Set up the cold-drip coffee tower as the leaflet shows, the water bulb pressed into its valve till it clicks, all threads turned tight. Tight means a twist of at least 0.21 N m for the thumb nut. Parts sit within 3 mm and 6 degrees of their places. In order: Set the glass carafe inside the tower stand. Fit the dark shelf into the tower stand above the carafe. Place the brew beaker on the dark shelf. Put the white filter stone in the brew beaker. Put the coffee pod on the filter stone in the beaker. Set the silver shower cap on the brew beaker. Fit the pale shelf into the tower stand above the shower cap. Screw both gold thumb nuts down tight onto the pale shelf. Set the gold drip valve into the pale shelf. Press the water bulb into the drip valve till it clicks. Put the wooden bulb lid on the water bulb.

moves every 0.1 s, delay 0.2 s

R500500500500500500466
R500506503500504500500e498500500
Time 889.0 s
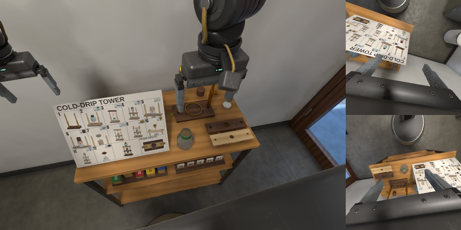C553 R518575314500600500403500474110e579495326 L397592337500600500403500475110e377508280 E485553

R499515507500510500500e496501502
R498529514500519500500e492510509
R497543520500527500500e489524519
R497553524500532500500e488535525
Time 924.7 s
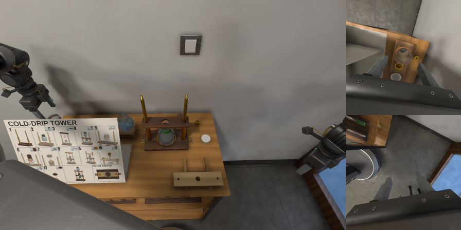C550 R629660316500600500581500558062e639557265 L354649380500600500499500600080e374556326 E521549

hold
L500510499
L499519499
L499526499
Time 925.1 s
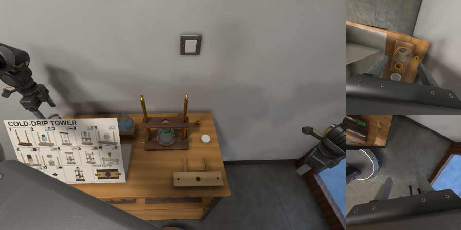C550 R629660316500600500581500558062e639557265 L354650380500600500498500600080e374556327 E521549

L500526500
L500522500
L501516500
L500509500
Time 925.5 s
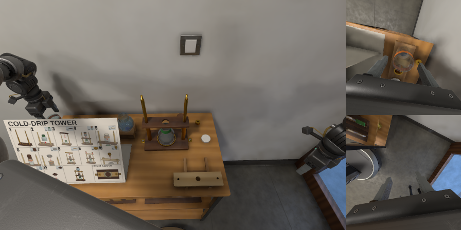C550 R629659316500600500581500558062e639556265 L354660380500600499498501600080e377562328 E521549

L500504500
hold
hold
L500500500500500500460
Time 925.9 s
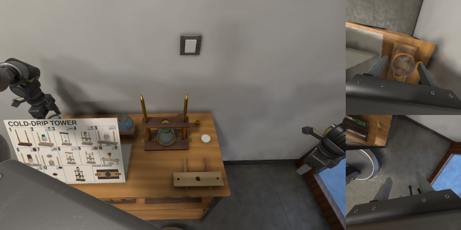C550 R629659316500600500581500558062e639557265 L354663380500600500498500600080e378564329 E521549

L500500500500500500460
L500500500500500500460
L500500500500500500460
L500500500500500500460
L500500500501500500490
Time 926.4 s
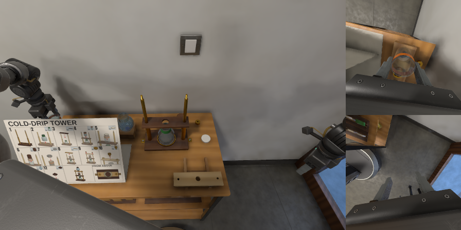C550 R629660316500600500581500558062e639557265 L354663380500600500498500600055e378564329 E521549

L500498500501500500490
L500492500500500500490
L501484500
L501478500
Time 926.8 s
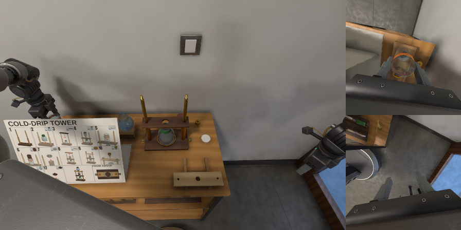C550 R629659316500600500581500558062e639557265 L354662380500600500498500600055e377563328 E521549

L503473500
L512467501
L524462502500499500500
L537465503500498500500
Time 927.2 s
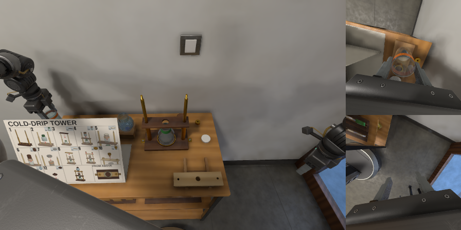C550 R629660316500600500581500558062e639557265 L356651380500600500498500600055e374557326 E521549

L548470504500498500500
L554477504500498500500
L556480504500498499500
L557483504500498499500
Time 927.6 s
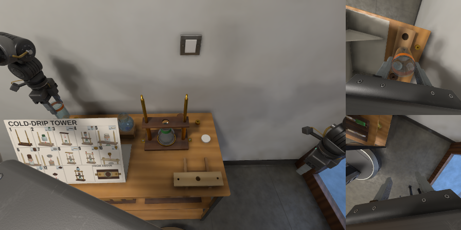C550 R629659316500600500581500558062e639557265 L373639382499600501495499600055e372551324 E521549

L557484503499498499500e514487513
L557484503499498500500e519485517
L558483504500498500500e520483517
L557484504500497500500e524485519
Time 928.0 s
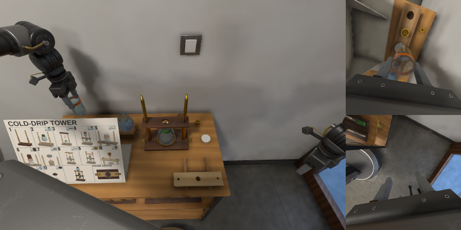C550 R629659316500600500581500558062e639556265 L396632383500600500492500600055e377546328 E521549

L557485503e526484519
L556485503500498499500e530484520
L557485503500498499500e531485519
L556486503500498500500e533489519
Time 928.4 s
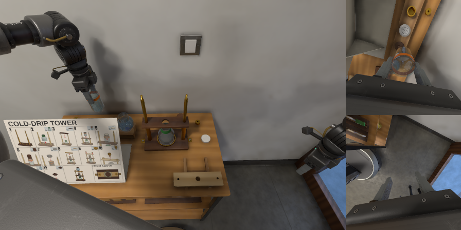C550 R629660316500600500581500558062e639557265 L419627384500600500489499599055e387540336 E521549

L558488503500498500500e538486519
L558490503500498500500e542484518
L558491502500498500500e543488517
L558492501500498499500e542493515
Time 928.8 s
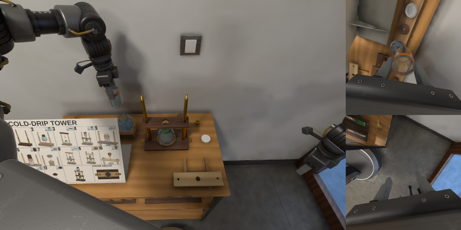C550 R629660316500600500581500558062e639557265 L439622385499600500486500599055e398536341 E521549

L558493501500498499500e545495514
L557493498e544494511
L557493492e544488507
L553495481500502500500e538489504
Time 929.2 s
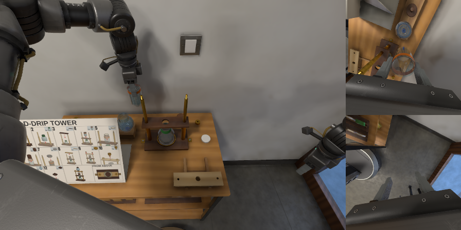C550 R629660316500600500581500558062e639557265 L462619385500600500484500599055e415532348 E521549

L548497471500505500500e529492502
L541501463500508500500
L534505460500510500500
L523507468500508500500
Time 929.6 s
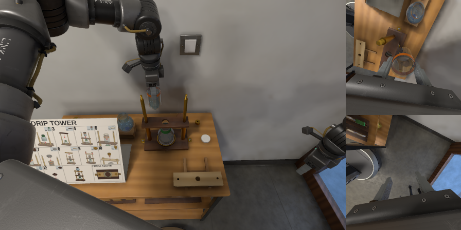C550 R629660316500600500581500558062e638557265 L485618375499600501489499599055e433528350 E521549

L514506479499505499500
L507503490499503499500
L503501495
hold
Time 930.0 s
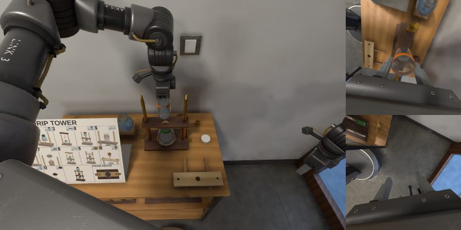C550 R629660316500600500581500558062e639557265 L492620365500600500498500600055e436529350 E521549

hold
hold
L500505500
L499510500
L499512500
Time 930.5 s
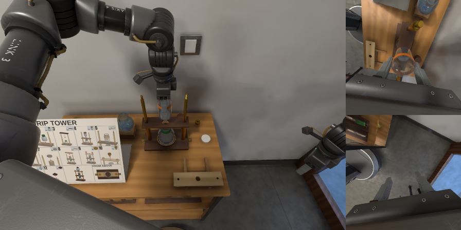C550 R629660316500600500581500558062e639557265 L492621365500600500498500600055e437529350 E521549

L500510501
L500509500
L500507500
L500504499
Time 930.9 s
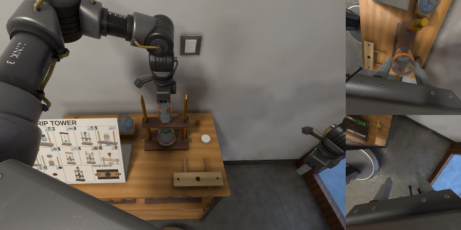C550 R629660316500600500581500558062e639557265 L492626365500600500498500600055e437533351 E521549

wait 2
L500500500
hold
L500503500
L500507500
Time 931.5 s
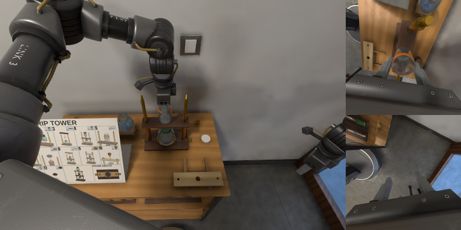C550 R629660316500600500581500558062e639557265 L492627365500600500498500600055e437534351 E521549

L499511500
L500512500
L500509499
L500505499
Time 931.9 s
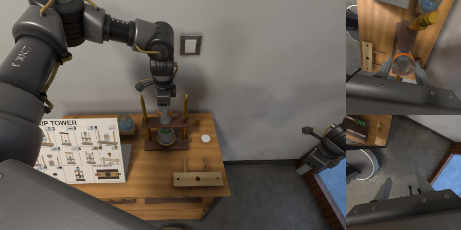C550 R629660316500600500581500558062e639557265 L492630365500600500498500600055e438536352 E521549

hold
hold
L500501500500500500514
hold
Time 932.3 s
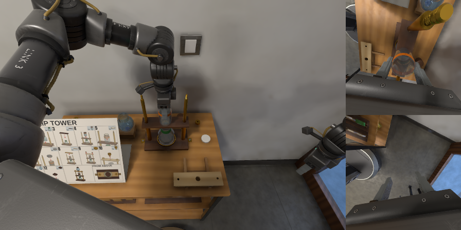C550 R629660316500600500581500558062e639557265 L492632365500600500498500600055e438537352 E521549

hold
hold
hold
hold
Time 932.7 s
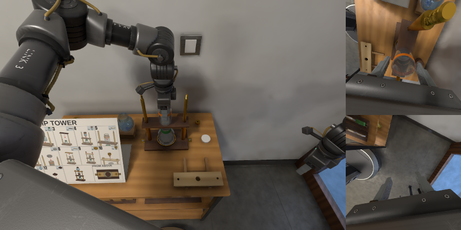C550 R629660316500600500581500558062e639557265 L492632365500600500498500600069e438537352 E521549

L499495500
L499488500e500489498
L500482499
L501478497500501500500
L505477490500504500500
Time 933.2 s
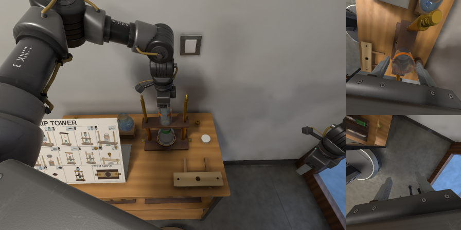C550 R629660316500600500581500558062e639557265 L492628365500600500498500600069e438534351 E521549

L511479479500508500500
L517485467500513501500
L520492459500516501500
L519497462500515500500
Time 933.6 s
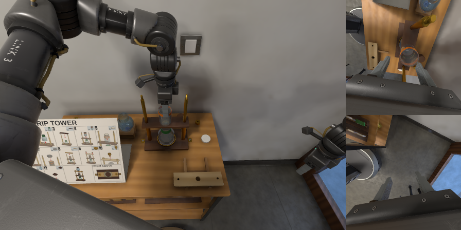C550 R629660316500600500581500558062e639557265 L496620357500600501509499600069e440528350 E521549

L514501473499510500500
L508502485499506500500e510498499
L503502493e506498499
hold
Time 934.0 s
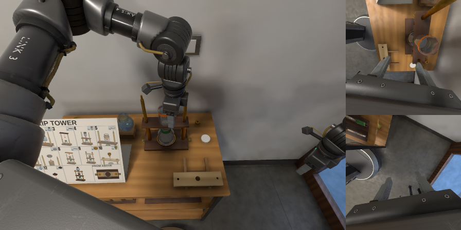C550 R629660316500600500581500558062e638557266 L501620346500600501524500597069e444528350 E521549

hold
hold
B500500495
B500500481
R501500499 L501500500500501500500 B500500463
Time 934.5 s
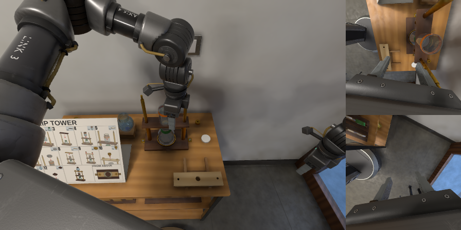C550 R629660316500600500581500558062e639557265 L502620345500600500525500597069e446527350 E521549

B500500452
B500500450
B500500460
B500500478
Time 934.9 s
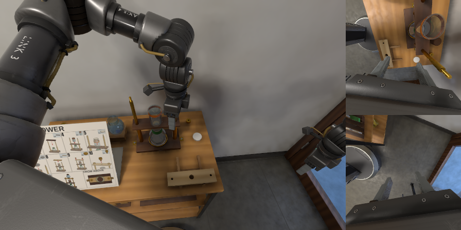C550 R629660316500600500581500558062e640557262 L502620345500600500526500597069e449527350 E521549

hold
R496498502 L495501501
hold
hold
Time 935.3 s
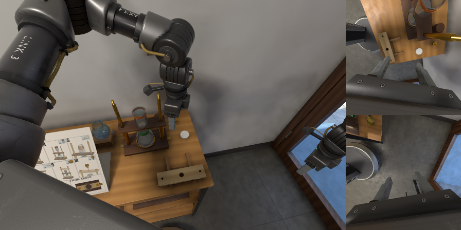C550 R629660316500600500581500558062e639557265 L502620345499600500526500597069e446527350 E521549

R502501499
hold
hold
hold
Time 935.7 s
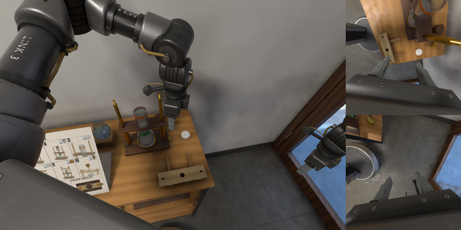C550 R629660316500600500581500558062e639557265 L502620345500600500526500597069e446527350 E521549

hold
hold
L501500501500501500500
L505504507500507500500
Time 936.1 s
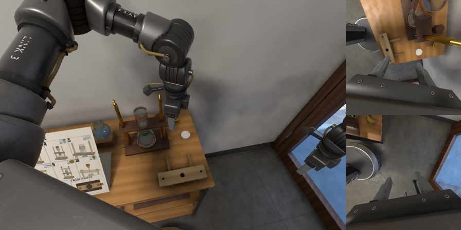C550 R629659316500600500581500558062e639557265 L502620345500600500526500597069e446527349 E521549

L509509514500515500500
L516516524500526500500
L521522532500533500500
L523529535500534500500
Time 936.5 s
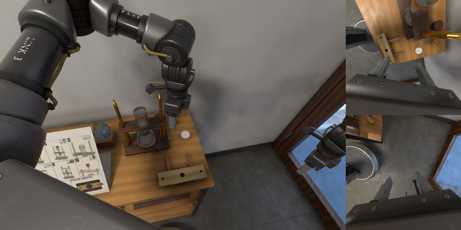C550 R629659316500600500581500558062e639557265 L504623349500600500539500592069e450529350 E521549

L522536534500531499500e531520499
L517545528501522499500e529527499
L511551523501512499500
L507555517501503500500
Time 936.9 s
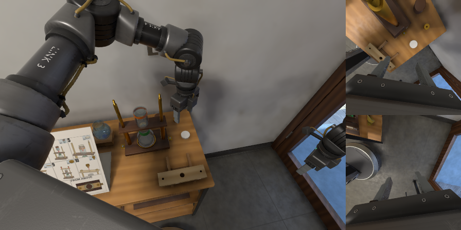C550 R629660316500600500581500558062e639557265 L513635362500600499575501566069e462538350 E521549

L505556515501499500500
L504556513501497499500
L504552512501496499500e512549494
L503540509
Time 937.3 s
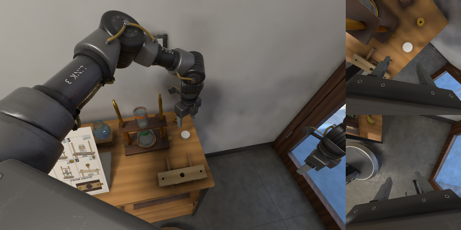C550 R629659316500600500581500558062e639556265 L516654368499600499579501562069e468551349 E521549

L501526505501498500500
L500513502501498500500
L500506500
hold
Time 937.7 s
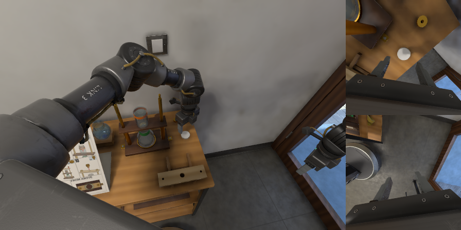C550 R629660316500600500581500558062e639557265 L517672372500600500576500565069e473567346 E521549

hold
hold
L500510501
L500519501
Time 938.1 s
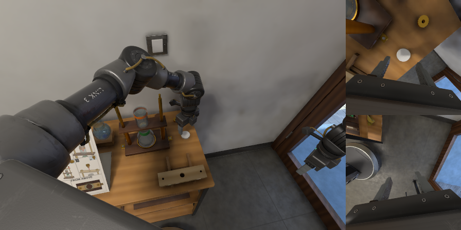C550 R629660316500600500581500558062e639557265 L517672372500600500576500565069e473567346 E521549

L500526500e506526492
L500526500
L499523499
L500516500
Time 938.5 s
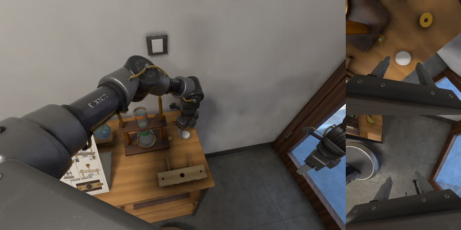C550 R629660316500600500581500558062e639557265 L517680373500600500576500566069e475573344 E521549

L500509500
L500504500
L500502500
hold
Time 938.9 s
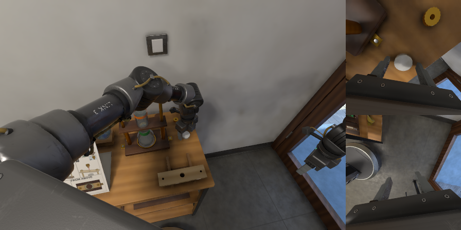C550 R629660316500600500581500558062e639557265 L517686372500600500576500566069e477580342 E521549

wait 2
L499500500500500500460
L499500500500500500460
L500500500500500500460
L500500500500500500460
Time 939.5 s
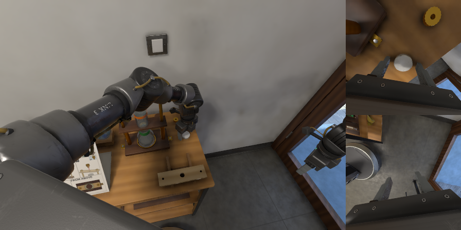C550 R629660316500600500581500558062e639557265 L517686373500600500576500566069e477580341 E521549

L500499500500500500460
L500499500500500500490
L500494500500500500490
L499485501500500500490
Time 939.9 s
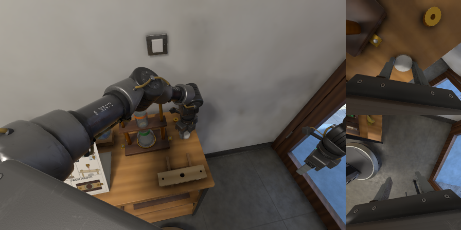C550 R629660316500600500581500558062e639557265 L517686373500600500576500566046e477580341 E521549

L496471506500498499500
L492457512499495499500
L486449517499493500500
L482447520499492500500
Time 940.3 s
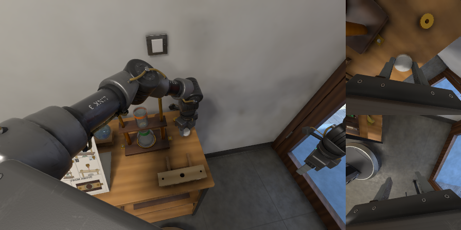C550 R629660316500600500581500558062e639557265 L516678374500600501574499567046e474576344 E521549

L478447521500492500500
L475449521500492500500
L472450519499492501500
L469451517499492501500e475466505
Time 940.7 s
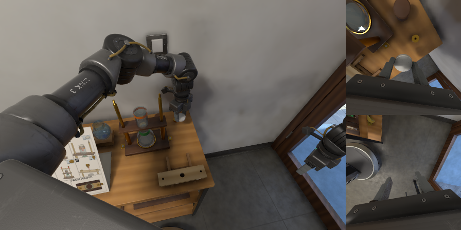C550 R629660316500600500581500558062e639557265 L508655383501600500566499575046e462558351 E521549

L467452513500493500500e468464504
L463453508500495500500e463464502
L461456498500497500500
L461458487499498500500
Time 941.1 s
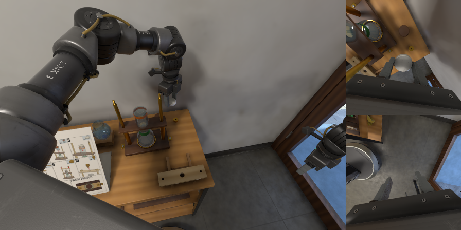C550 R629660316500600500581500558062e639557265 L494635389500600500558499581046e449544352 E521549

L462464475499498500500e449469493
L463470465499497500500e450471490
L466481457499496501500e450479488
L469492452499495501500e454492489
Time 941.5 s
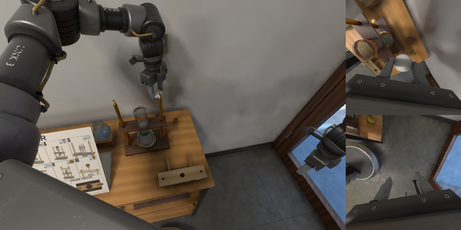C550 R629660316500600500581500558062e639557265 L481622383501600500556499583046e434534351 E521549

L475501457499495500500e463500491
L482505470499496500500
L490506482
L496504491
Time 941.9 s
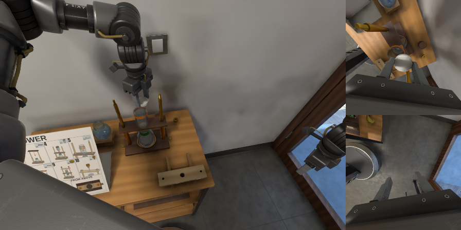C550 R629660316500600500581500558062e639557265 L469619365501600500550499587046e414530347 E521549

hold
L500501499
hold
hold
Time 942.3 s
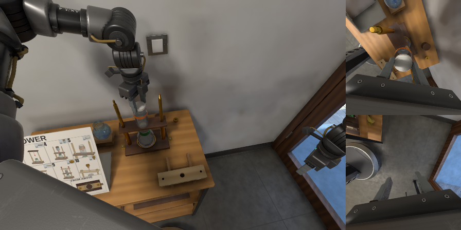C550 R629660316500600500581500558062e639557265 L467620362500600500549500587046e412530346 E521549

hold
L500503500
L499507500
L499510500
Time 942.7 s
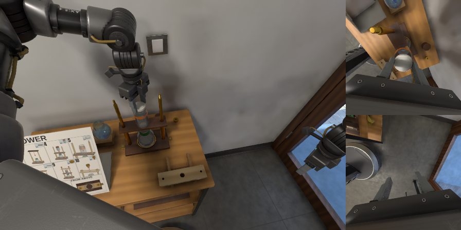C550 R629660316500600500581500558062e639557265 L467620362500600500549500587046e412531346 E521549

L499511500
L500510500
L500508500
L500504500
